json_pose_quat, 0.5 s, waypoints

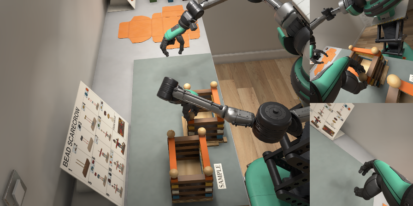R 583 -314 1023, 0 1 -100, 100 0 0, 44, tips 15 17 124, 24 76 125, 7 77 126, -10 40 66, -21 39 60. L 547 92 1009, -1 1 -100, 61 79 0, 22, tips 15 -27 124, 24 -63 126, 6 -65 125, -11 -43 56, -22 -41 51. Base. Camera 624 979 1886, 4 -74 -67, -100 3 -10
{"right": {"position": [0.583, -0.314, 1.023], "rotation": [0.004, -0.707, -0.707, -0.004], "gripper": 0.044, "thumb": [0.015, 0.017, 0.124], "index": [0.024, 0.076, 0.125], "middle": [0.007, 0.077, 0.126], "ring": [-0.010, 0.040, 0.066], "little": [-0.021, 0.039, 0.060]}, "left": {"position": [0.547, 0.092, 1.009], "rotation": [0.009, -0.323, -0.946, -0.005], "gripper": 0.022, "thumb": [0.015, -0.027, 0.124], "index": [0.024, -0.063, 0.126], "middle": [0.006, -0.065, 0.125], "ring": [-0.011, -0.043, 0.056], "little": [-0.022, -0.041, 0.051]}, "base": [0.000, 0.000, 0.000]}

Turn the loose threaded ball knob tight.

{"right": {"position": [0.582, -0.314, 1.023], "thumb": [0.015, 0.018, 0.124], "middle": [0.006, 0.076, 0.125], "little": [-0.021, 0.039, 0.059]}, "left": {"position": [0.546, 0.092, 1.011], "rotation": [0.006, -0.124, -0.992, -0.004], "gripper": 0.027, "thumb": [0.015, -0.024, 0.125], "index": [0.025, -0.066, 0.126], "middle": [0.006, -0.068, 0.126]}}
